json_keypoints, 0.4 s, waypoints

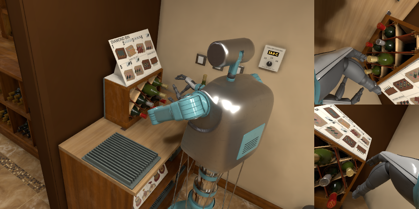R 544 -202 272, 76 26 -60, 63 -3 78, 96, tips 15 -11 123, 22 103 125, 4 105 125. L 463 -58 292, 97 -2 24, -24 6 97, 96, tips 15 11 123, 21 -104 125, 4 -105 126. Base. Camera -536 944 1053, 64 -56 -52, -61 -78 10
{"right": {"points": [453.3, -233.2, 344.0, 508.0, -200.3, 227.0, 580.5, -203.9, 317.5], "thumb": [14.9, -10.8, 123.4], "index": [21.5, 102.7, 125.2], "middle": [4.1, 105.0, 125.5]}, "left": {"points": [346.2, -54.8, 263.6, 448.9, -54.1, 348.6, 476.5, -61.1, 236.2], "thumb": [15.2, 10.8, 123.5], "index": [21.1, -104.4, 124.6], "middle": [4.3, -105.0, 125.6]}, "base": [0.0, 0.0, 0.000]}

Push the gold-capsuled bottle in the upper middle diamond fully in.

{"right": {"points": [453.5, -233.0, 343.7, 508.2, -200.2, 226.7, 580.8, -203.8, 317.1], "thumb": [14.9, -10.9, 123.7], "index": [21.5, 104.9, 125.0], "middle": [4.1, 105.2, 125.4]}, "left": {"points": [347.2, -54.4, 262.6, 450.0, -54.1, 347.5, 477.4, -61.0, 234.9], "thumb": [15.0, 10.2, 123.8], "index": [21.1, -104.6, 124.7], "middle": [4.4, -105.0, 125.6]}, "base": [0.0, 0.2, 0.000]}
